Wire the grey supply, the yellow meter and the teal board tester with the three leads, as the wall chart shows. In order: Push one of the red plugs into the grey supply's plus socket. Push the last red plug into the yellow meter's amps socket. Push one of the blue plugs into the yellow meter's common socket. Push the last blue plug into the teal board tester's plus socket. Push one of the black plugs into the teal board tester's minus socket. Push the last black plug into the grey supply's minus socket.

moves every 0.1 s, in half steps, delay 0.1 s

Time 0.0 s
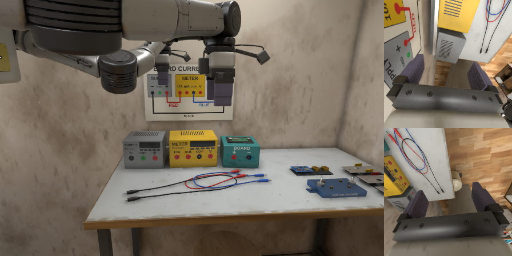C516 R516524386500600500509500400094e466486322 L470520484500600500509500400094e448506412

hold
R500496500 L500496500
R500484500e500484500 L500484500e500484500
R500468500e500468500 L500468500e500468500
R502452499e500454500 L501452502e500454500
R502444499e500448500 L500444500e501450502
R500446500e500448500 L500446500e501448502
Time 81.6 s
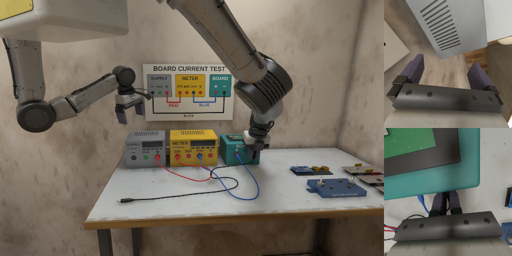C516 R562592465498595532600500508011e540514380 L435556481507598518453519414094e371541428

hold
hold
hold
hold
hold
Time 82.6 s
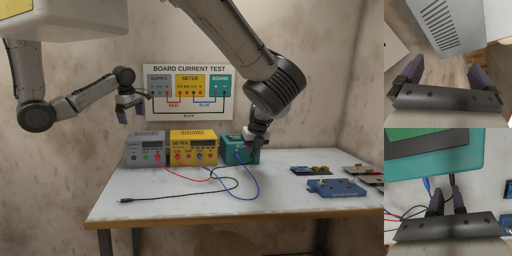C516 R558586459496595532599500513025e544513372 L436556481507598517453519414094e371541428

R398500445500470500500
R401502445500470500500
R398504445500468500500
R398502445498468501500
R398502445498468501500
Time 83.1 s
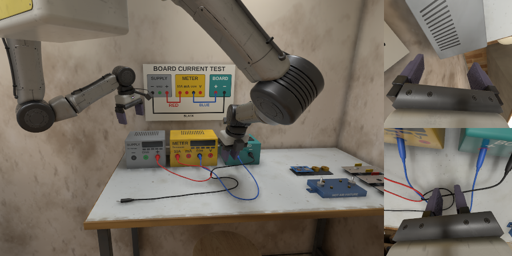C516 R532586445488595529592499539028e544514356 L435556481507598517453518414094e371541428

R401502445498470501500
R401502445501470502500
R399502443501470502500
R401502442500470500500
R401502445500470500500
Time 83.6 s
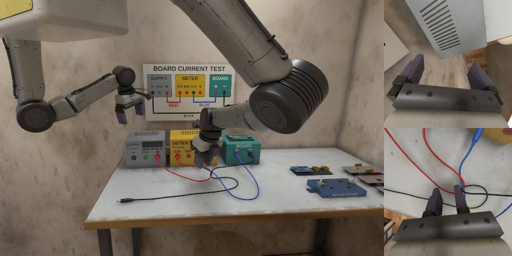C516 R506586431481595525578500562028e542516347 L435556481507598517453518414094e371541428

R401502445498468501500
R399502443498468501500
R401502445500470500500
R399502443500470500500
R399500443500468500500
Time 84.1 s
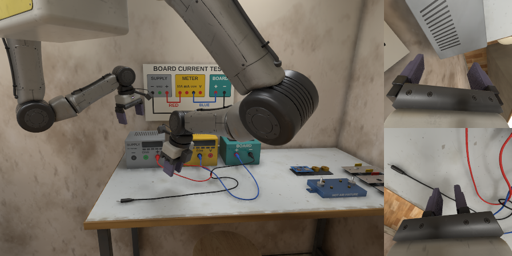C516 R483586418476595519561500579028e536520343 L435556481507598518453519414094e371541428

R399500443500468500500
R401502445500470500500
R406504446498472501500
R415506452498474501500
R443516467500482500500
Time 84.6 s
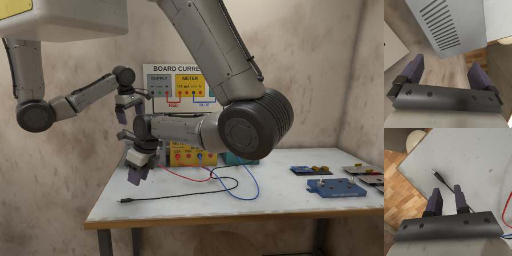C516 R458587404471595511538500593028e527526342 L435556481506598518453518414094e371541428

R471526483500490500500
R491520494
hold
hold
hold
hold
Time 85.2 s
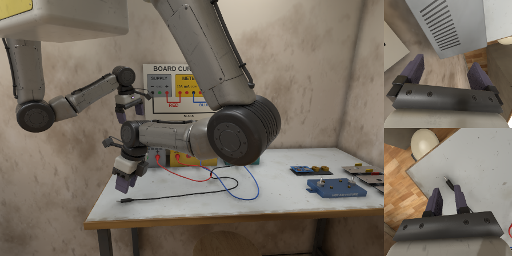C516 R450591400470595509529500596028e523529343 L435556481507598518453519414094e371541428

R502504503500490500500
R502506503500478500500
R505508507500468500500
R506510505500460500500
R506510505500456500500
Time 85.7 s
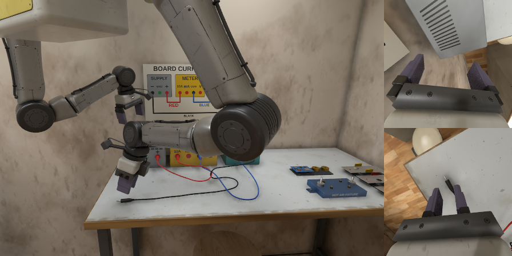C516 R450592400469595504513501599028e524528346 L435556481507598518453519414094e371541428

R506514505500458500500
R503528505500468500500
R503544500500478500500
R500546500
R500534500500496500472
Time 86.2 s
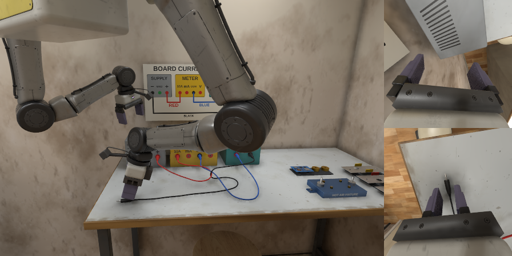C516 R451599401470595495484500599028e526528356 L435556481507598518453519414094e371541428

R500518500
hold
hold
R500500500
hold
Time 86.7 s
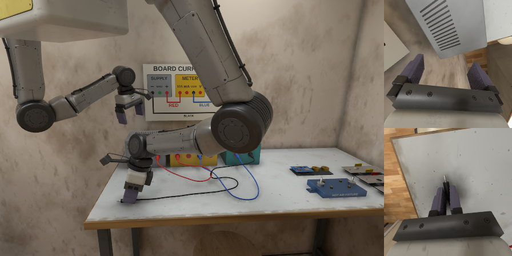C516 R451603401470595494483500599011e525529357 L435556481507598518453519414094e371541428

hold
hold
R504476502500502500500
R506452505500506500500
R505442518500520500500
R500448532500536500500
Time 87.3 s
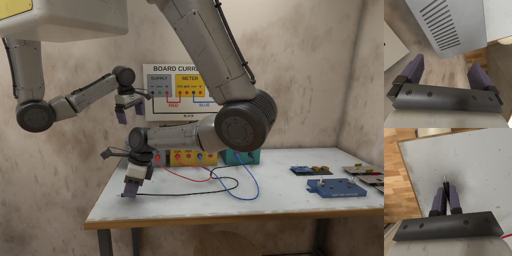C516 R452597402470595495486500599011e527528356 L435556481507598518453519414094e371541428

R491466543500548500500
R486486546500554500500
R484496548500556500500
R486496546502556499500
R489496547502556499500
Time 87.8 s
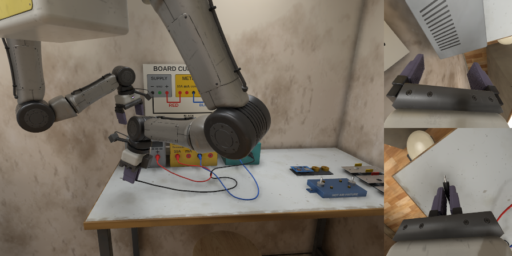C516 R450591412470595507525501597011e522530353 L435556481507598518453519414094e371541428

R487496548500556500500
R486496546500556500500
R486496546500556500500e447520498
R488496545502558499500e444520500
R489496547502558499500
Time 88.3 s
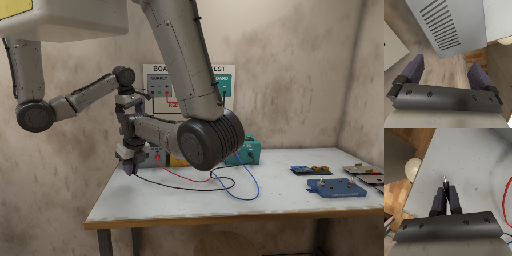C516 R447590425479595522572500569011e509536352 L435556481507598518453519414094e371541428

R488496545500556500500
R488496545500556500500
R488496545500556500500
R489498544500552500500
R490508549500538500500
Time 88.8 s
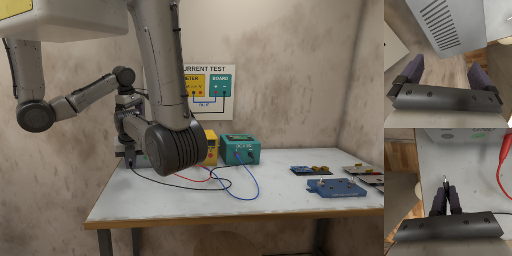C516 R444589437492595529597500526011e492540353 L435556481507598518453519414094e371541428

R492518552502524499500
R494516548
R494510536
R497504519500500500500
hold
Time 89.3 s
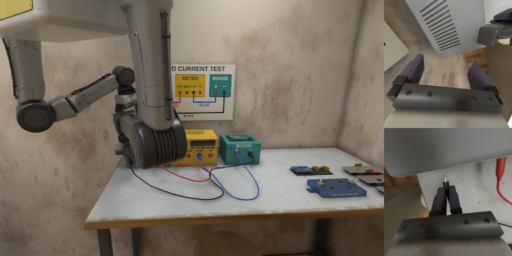C516 R442592448497595531599500511011e482541361 L435556481507598518453519414094e371541428

hold
R502500499
hold
hold
R499498508
R496498515
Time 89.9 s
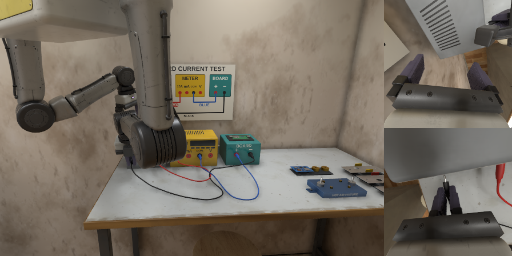C516 R442592448497595531599500511011e482541362 L435556481507598518453519414094e371541428

R496496522501498502500
R496498522
R498496521503500500500
R497496524
R496496525504502499500
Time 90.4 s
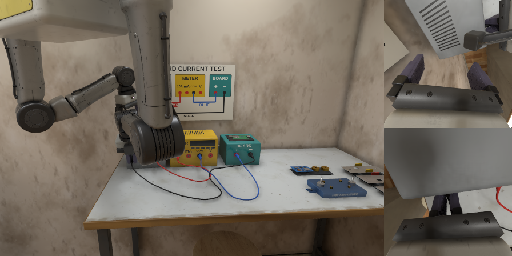C516 R442592452496595531599500512011e481541366 L436556481507598517453519414094e371541428

R492496527506504501500
R492494530506504501500
R493492532507504500500
R498492528510502500500
R500492527514500502500
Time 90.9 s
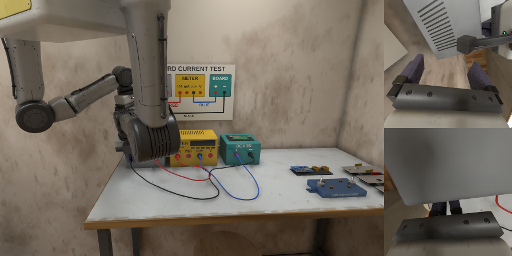C516 R440592455498595531600500509011e479541369 L435557480507598517453518414094e371541428

R500494527514500502500
R500494527513500501500
R501494526507500500500
R501492526502500499500
R501492526500500500500
